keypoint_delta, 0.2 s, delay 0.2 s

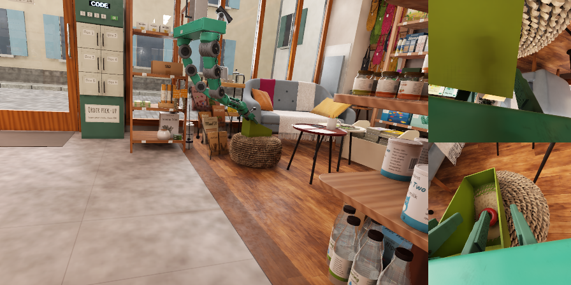R 428 379 2384, 69 63 36, 47 0 -88, 42. L 381 389 2502, 61 72 32, -47 0 88, 53. Base. Camera 380, 2 24 97, 100 -8 0

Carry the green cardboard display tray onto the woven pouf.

R452450476487501524514500474 L457444478492500516508500486 B500500500
